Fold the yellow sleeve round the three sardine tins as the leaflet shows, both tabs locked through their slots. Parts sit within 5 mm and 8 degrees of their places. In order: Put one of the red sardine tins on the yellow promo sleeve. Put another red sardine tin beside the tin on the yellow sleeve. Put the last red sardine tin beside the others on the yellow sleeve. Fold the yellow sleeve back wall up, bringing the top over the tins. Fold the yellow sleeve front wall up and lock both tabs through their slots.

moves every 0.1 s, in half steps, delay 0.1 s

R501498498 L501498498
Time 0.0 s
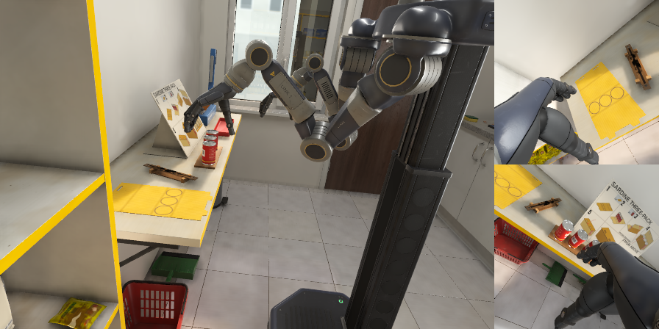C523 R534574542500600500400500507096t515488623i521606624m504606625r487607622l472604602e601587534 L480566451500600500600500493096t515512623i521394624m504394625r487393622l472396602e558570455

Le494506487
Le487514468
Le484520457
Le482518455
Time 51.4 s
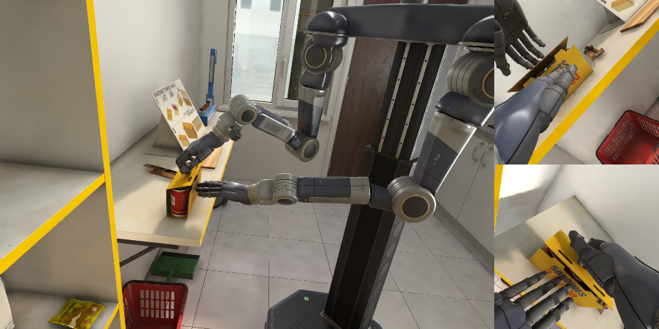C523 R473604454499600505401500487000t564596579i523580605m505585612r487579606l468569591e555588498 L493629449462591520580542458029t555396574i527356597m505347602r483358601l461380589e607587411

Rm500500499
Rm500499499 Lm499499499
hold
hold
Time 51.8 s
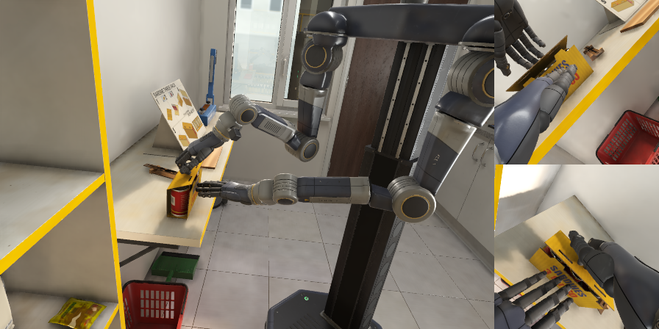C523 R473604454499600505401500487000t564596579i523580605m504584611r487579606l468569591e555588498 L493629449463591520580542458029t555396574i527356597m505347602r483358601l461380589e607587411

hold
R504502502
hold
hold
R500502500m501500501 L500498500
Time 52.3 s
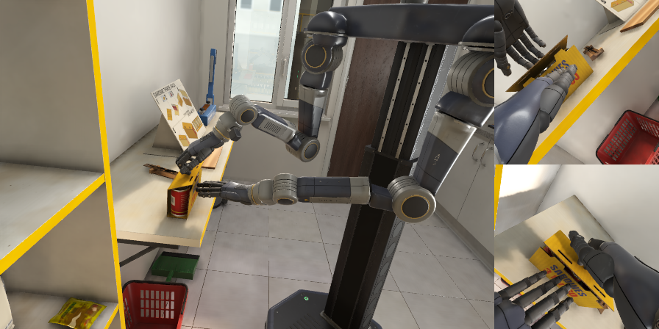C523 R473605455499600505401500487000t564596579i523580605m505584611r487579606l468569591e556588498 L493629449463591520580542458029t555396574i527356597m504347602r483358601l461380589e607587411

R500504500 L497498501
R503506499 Lm499499498
R504506500m500501501 L498500499
R504504500
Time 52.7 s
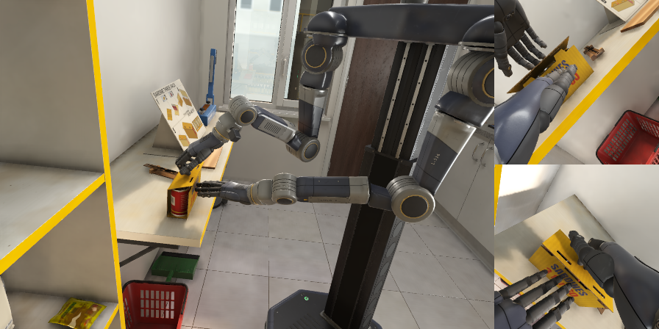C523 R473605455499600505401500487000t564596579i523580605m505583611r487579606l468569591e556588497 L492629449463591520580542458029t555396574i527356597m504347602r483358601l461380589e607587411

R503504499 Lm499500500
L500498500m499499499
L497498501
Rm500502501 L496498500m499500501
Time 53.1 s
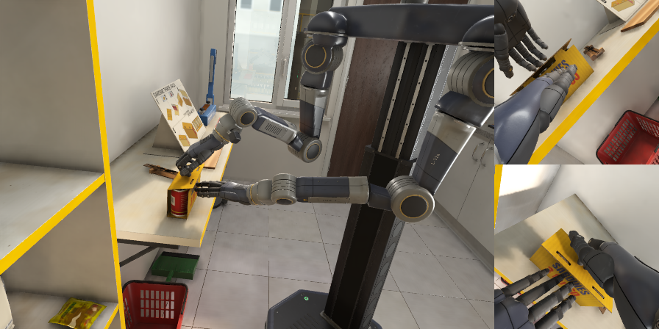C523 R473606455499600505401500487000t564596579i523580605m505583611r487579606l468569591e557589497 L492629449463591520580542457029t555396574i527356597m504347601r483358601l461380589e606587411

L496498500
R504504500 L500498500m499499500
R505506498 L504500500m499498498
Rm500499500 Lm499498498
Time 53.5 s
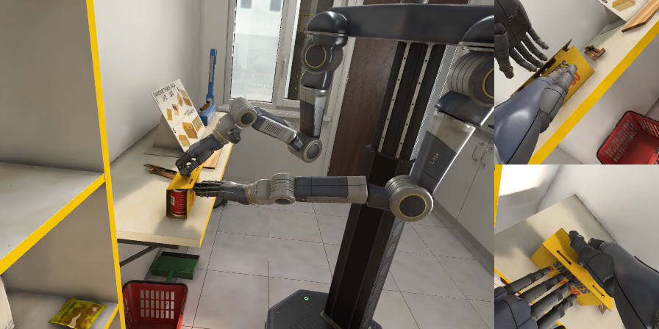C523 R473606455499600505401499487000t564596579i523580605m505585611r487579606l468569591e558589496 L491629449462590520580543457029t555396574i527356597m504347603r483358601l461380588e606587411

R504502500
Lm500499498
Lm500498497
R502502501
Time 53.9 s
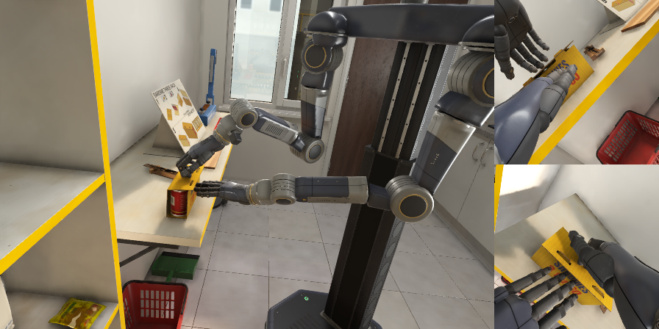C523 R473607455499600505401500487000t564596579i523580605m505585611r487579606l468569591e559589495 L492629449462590520580543458029t555396574i527356597m504347603r483358601l461380588e606587411

R502510501m500499501 Lm499499498
R504516500m500499501
R504518500
R504518500m500499501 Lm499500500
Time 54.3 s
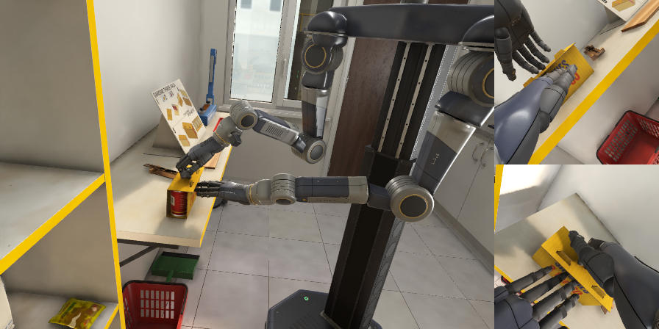C523 R473608455498600505401499487000t564596579i523580605m505585610r487579606l468569591e560589494 L492629449462590520580543458029t555396574i527356597m505347602r483358601l461380588e606587411

R504516500m500499502
Rm500499503
R506502501m500499504 L507500499
R506492501m500500505 L514498499
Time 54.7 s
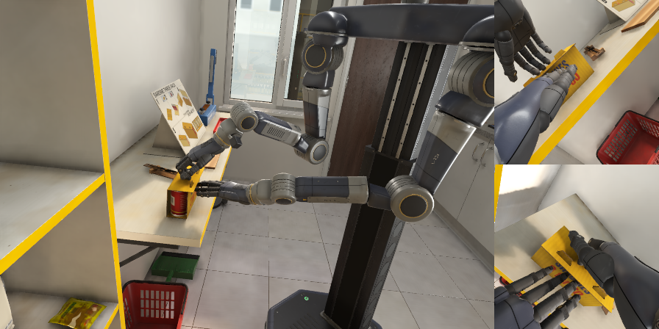C523 R473609454497600505401498487000t564596579i523580605m505584609r487579606l468569591e562589493 L492629449462590520580543458029t555396574i527356597m504347602r483358601l461379588e606587411

R504486500500500496500m500499504 L528498499
R504484502 L534500500m501500500
R504486502m500500499 L525500500
Rm500500498
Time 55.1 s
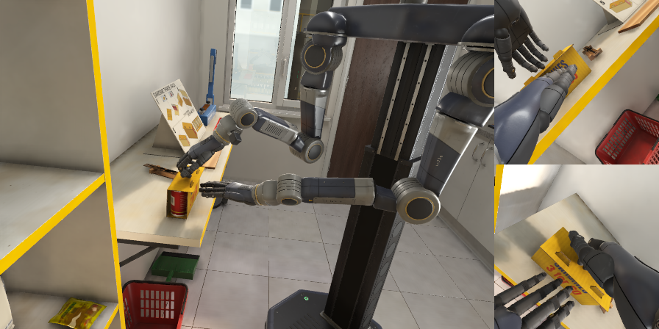C523 R473607455499600505401500487000t564596579i523580605m505584614r487579606l468569591e558589496 L496629449463591520580542458029t555396574i527356597m504347602r483358601l461379588e611588410

hold
hold
hold
hold
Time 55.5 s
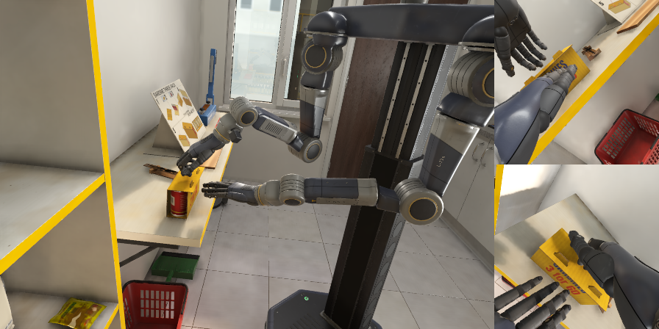C523 R474606455500600505401500487000t564596579i523580605m505584612r487579606l468569591e557589496 L497629449463591520580542458029t555396574i527356597m505347602r483358601l461379588e612588410

R506470501e469496524 L524494502498500499500
R512442499e443492538 L548488503497500496500
R527428501e444492531 L564486503497500496500
R539426498e449492523 L571484504497500496500
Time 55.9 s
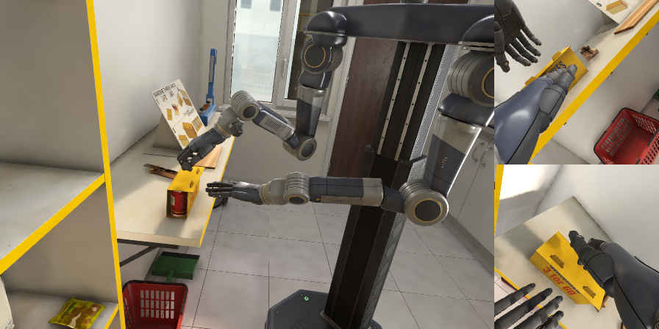C523 R474600455499600505401500487000t564596579i523580605m505584612r487579606l468569591e552588500 L502628449464591519581541457029t555396574i527356597m505347602r483358601l461379588e616588410

R539438498e453492516 L563488502498500495500
R532454499e460492510 L545490501
R519474499 L522494501499500497500
L506498501
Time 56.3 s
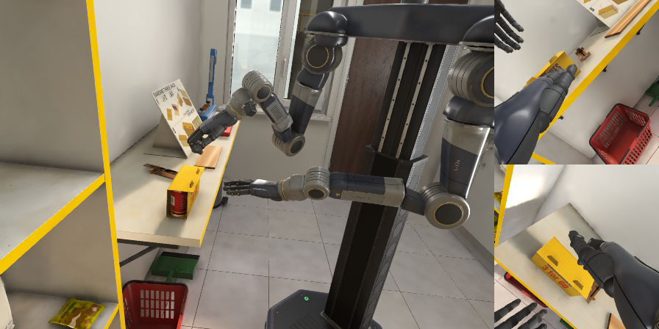C523 R482586454499600505401500487000t564596579i523580605m505584612r487579606l468569591e542586504 L515625449466592518582538457029t555396574i527356597m505347602r483358601l461379588e628589409

hold
hold
hold
hold
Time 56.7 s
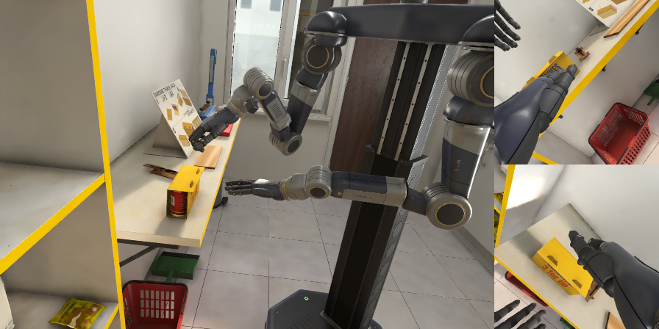C523 R482585454499600505401500487000t564596579i523580605m505584612r487579606l468569591e541586504 L516625449467593517582537457029t555396574i527356597m505347602r483358601l461379588e628589409

hold
hold
hold
hold
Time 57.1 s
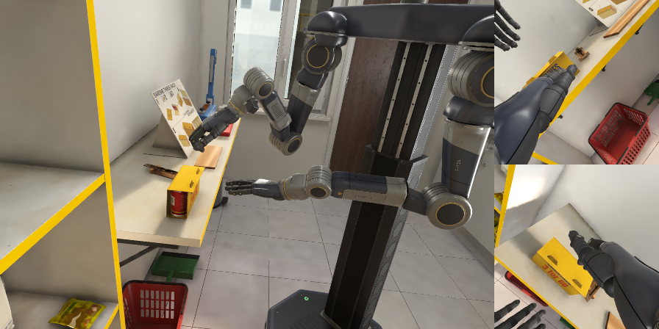C523 R482585454500600505401500487000t564596579i523580605m505584612r487579606l468569591e541586504 L516625449467593517582537457029t555396574i527356597m505347602r483358601l461379588e628589409

hold
hold
hold
hold
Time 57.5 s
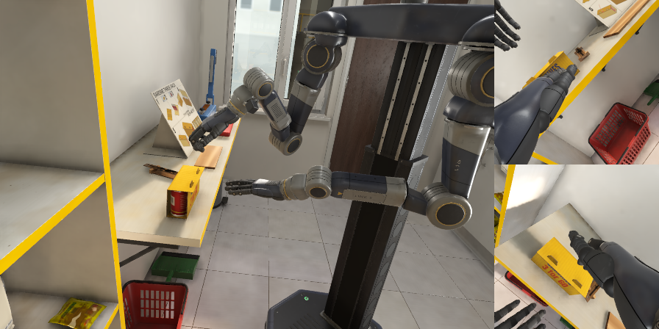C523 R482585454500600505401500487000t564596579i523580605m505584612r487579606l468569591e541586504 L516625449467593517582537457029t555396574i527356597m505347602r483358601l461379588e628589409

done
